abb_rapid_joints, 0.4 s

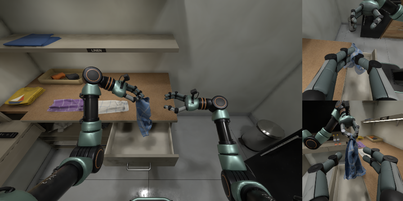R joints 19 13 95 97 -83 24, 538 -83 1074, 14 99 -7, 99 -14 0, 50, tips 0 -34 146, 12 33 147, -12 33 147. L joints 35 0 100 56 -109 36, 560 57 1088, 14 -78 -61, -99 -11 -8, 0, tips 0 3 145, 12 -2 147, -12 -5 147. Torso joints 726. Base. Head 0 45. Camera 135 0 1490, 70 0 -71, 0 -100 0
T_ROB_R: MoveAbsJ [19.3,13.5,94.5,96.6,-83.0,24.2], vmax, fine, tool0;
T_ROB_R: g_MoveTo 50.4;
T_ROB_R: Set_thumb [0.0,-34.4,145.9];
T_ROB_R: Set_index [11.5,33.0,146.6];
T_ROB_R: Set_middle [-11.5,33.1,146.7];
T_ROB_L: MoveAbsJ [35.2,0.4,99.8,56.2,-109.2,36.3], vmax, fine, tool0;
T_ROB_L: g_MoveTo 0.0;
T_ROB_L: Set_thumb [0.0,2.8,145.1];
T_ROB_L: Set_index [11.5,-2.1,146.7];
T_ROB_L: Set_middle [-11.5,-5.0,147.4];
Set_torso [726.1];
Set_base [0.0,0.0,0.0];
Set_head [0.1,45.1];

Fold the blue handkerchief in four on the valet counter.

T_ROB_R: MoveAbsJ [19.3,13.5,94.5,96.7,-83.0,24.1], vmax, fine, tool0;
T_ROB_R: g_MoveTo 50.8;
T_ROB_R: Set_thumb [0.0,-35.5,145.5];
T_ROB_R: Set_index [11.5,33.1,146.5];
T_ROB_R: Set_middle [-11.5,33.2,146.7];
T_ROB_L: MoveAbsJ [35.6,-0.5,99.9,55.4,-109.7,36.7], vmax, fine, tool0;
T_ROB_L: Set_thumb [0.0,-21.4,129.8];
T_ROB_L: Set_index [11.5,17.1,135.6];
T_ROB_L: Set_middle [-11.5,17.3,135.9];
Set_base [-0.1,-0.2,0.0];
Set_head [0.1,45.2];
